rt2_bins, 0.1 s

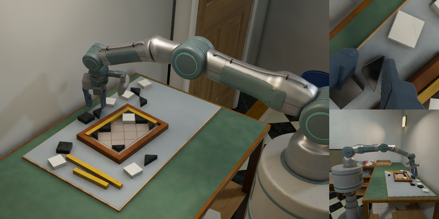R 832 1 58, 14 -24 -96, -86 -51 0, 37. Base. Camera -73 1024 972, 43 -71 -56, -83 -55 6

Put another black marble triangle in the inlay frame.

0 128 128 123 128 128 128 151 128 128 128
